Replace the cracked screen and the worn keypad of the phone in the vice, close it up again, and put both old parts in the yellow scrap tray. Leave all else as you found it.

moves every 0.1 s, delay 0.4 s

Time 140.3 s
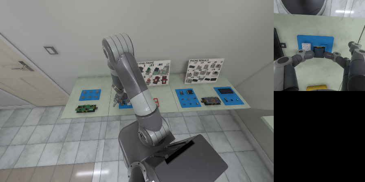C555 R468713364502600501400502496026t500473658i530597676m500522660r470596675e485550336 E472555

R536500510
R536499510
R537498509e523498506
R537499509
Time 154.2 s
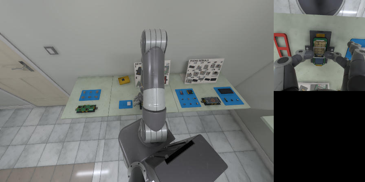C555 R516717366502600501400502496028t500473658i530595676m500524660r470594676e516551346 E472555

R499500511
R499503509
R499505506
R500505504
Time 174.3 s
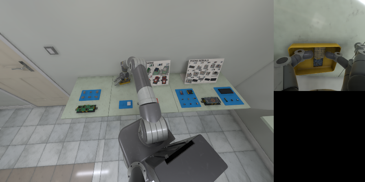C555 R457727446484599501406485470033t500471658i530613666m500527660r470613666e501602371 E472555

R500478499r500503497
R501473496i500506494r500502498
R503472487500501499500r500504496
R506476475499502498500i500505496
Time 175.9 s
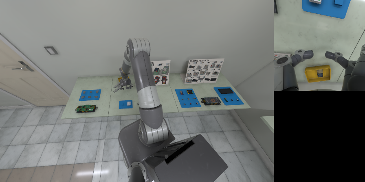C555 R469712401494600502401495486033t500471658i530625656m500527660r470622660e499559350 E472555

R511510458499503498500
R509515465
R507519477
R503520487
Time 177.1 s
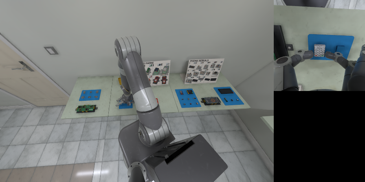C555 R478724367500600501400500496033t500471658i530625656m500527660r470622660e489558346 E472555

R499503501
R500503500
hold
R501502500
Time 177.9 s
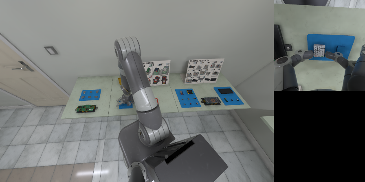C555 R477725367500600501400500496033t500471658i530625656m500527660r470622660e489559346 E472555

hold
hold
hold
Rt500504500m500495500r500503497
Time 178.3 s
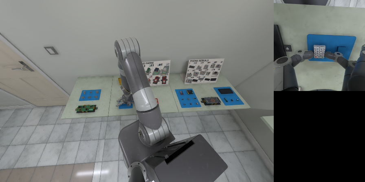C555 R477726367500600501400500496033t500471658i530625656m500527660r470622660e488560347 E472555

R499500500t500505500
Rm500495500
Rt500504500m500495500
Rt500500499i500499501m500497498
Rt500501498i500494505m500493496r500501499
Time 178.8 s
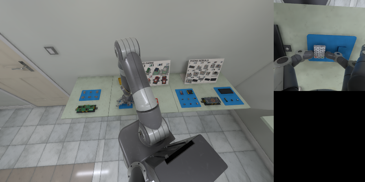C555 R477726367500600501400500496028t500473658i530625656m500524660r470621660e488560347 E472555

R500501501t500503497i500493506m500490494r500497503
Ri500493506m500491496r500493505
R500500500t500506498i500492506r500492506
Ri500492506r500492505
Ri500492506r500492505
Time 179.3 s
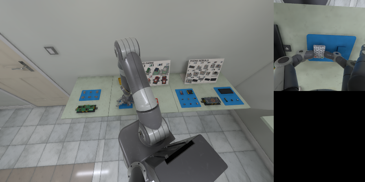C555 R477726367500600501400500496026t500473658i530622659m500522660r470620661e488560347 E472555

Ri500492505r500492505
Ri500492505m500491496r500492505
Ri500492505r500492504
Ri500492504
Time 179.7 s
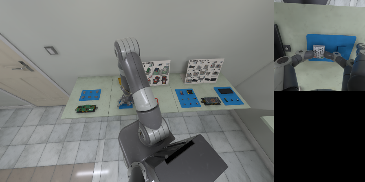C555 R477726368500600501400500496026t500473658i530614665m500522660r470612667e488560347 E472555

hold
Rr500494503
Ri500494503r500494503
R501500500
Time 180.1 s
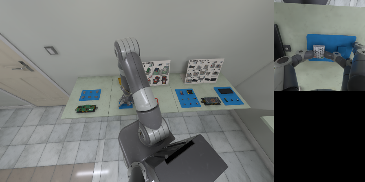C555 R477726368500600501400500496026t500473658i530604672m500522660r470602673e488560347 E472555

R501499500
R501498500
R501498500
R500497499
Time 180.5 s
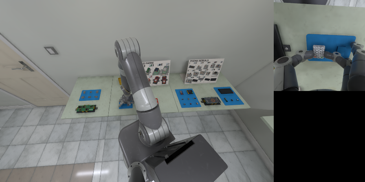C555 R477726367500600501400500496026t500473658i530600674m500522660r470600674e489560348 E472555

R500496499
R500494500
R500493500
hold
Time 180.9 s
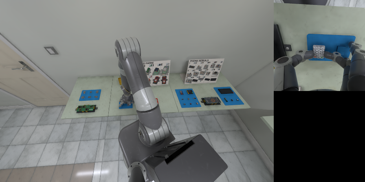C555 R477725367500600501400500496026t500473658i530597676m500522660r470596676e489559347 E472555

hold
R499500501
hold
R500499500
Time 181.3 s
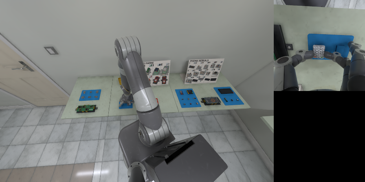C555 R477723367500600501400500496026t500473658i530596676m500522660r470595676e489557345 E472555

R500495500
R500490500
R501485499
R504483499
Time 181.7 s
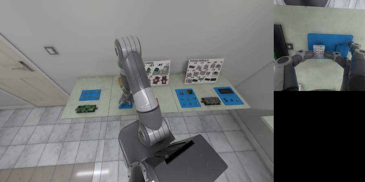C555 R477723367500600501400500496026t500473658i530596676m500522660r470595676e489557345 E472555

R514485498
R525488498
R532494497
R534499495
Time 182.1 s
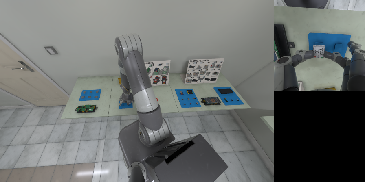C555 R477717367500600501400500496026t500473658i530596676m500522660r470595676e492552342 E472555

R534501495
R535501496500500499500
R537501496
R536501496
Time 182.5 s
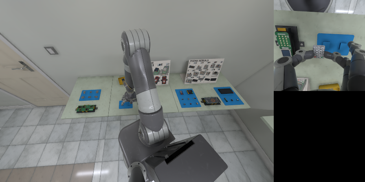C555 R489713366500600501400500496026t500473658i530596676m500522660r470595676e501548341 E472555

R532500496
R527501497
R519506498
R511510499
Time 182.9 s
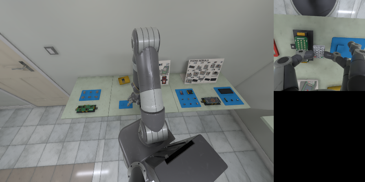C555 R504714364500600501400500496026t500473658i530596676m500522660r470595676e512548342 E472555

R505510500
R501507500
hold
hold
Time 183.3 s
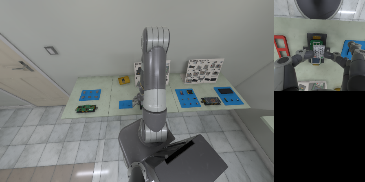C555 R515716363500600501400500496026t500473658i530596676m500522660r470595676e518549345 E472555

R500500500
hold
hold
R501501501
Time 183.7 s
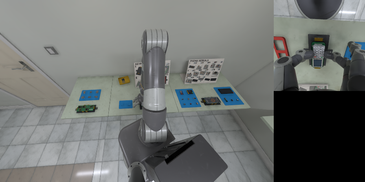C555 R515718363501600501400501496026t500473658i530596676m500522660r470595676e517551346 E472555

R502502501500499500500
R501502501
R501501501
R501501501
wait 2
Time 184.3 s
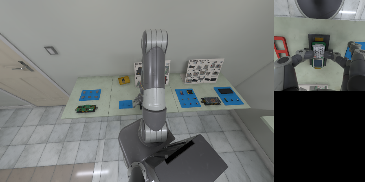C555 R516719363501600501400501495026t500473658i530596676m500522660r470595676e517552347 E472555

hold
hold
R500500499
R499501499500500499500t500506497i500499500m500492497r500499500
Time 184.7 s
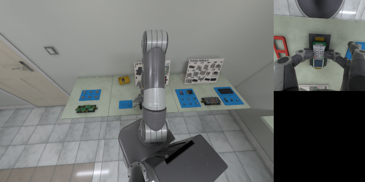C555 R516719363501600501400501495026t500473658i530596676m500522660r470595676e518552347 E472555

hold
R499500499
R500500499
hold
R500501500
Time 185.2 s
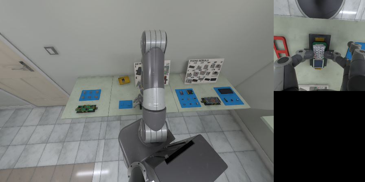C555 R516720363502600501400502495026t500473658i530595676m500523660r470594676e516552347 E472555

hold
hold
hold
hold
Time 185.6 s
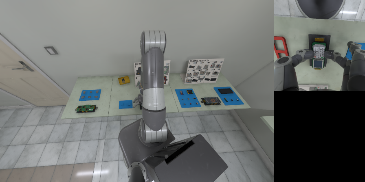C555 R516720363502600501400502495026t500473658i530595676m500523661r470594676e516552347 E472555

R501500500
hold
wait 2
R500501500
hold
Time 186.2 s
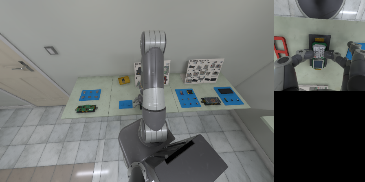C555 R516720363502600501400502495026t500474658i530595676m500523661r470594676e516552347 E472555

R499501500
hold
R500501500
hold
hold
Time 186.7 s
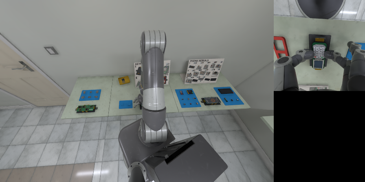C555 R516720363502600501400502495026t500474658i530595676m500523661r470594676e516553348 E472555

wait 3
R500501500
R501502500
hold
R501503500
hold
Rt500503499m500491496
Rt500501500i500503499m500494497r500504498
Ri500508496r500508496
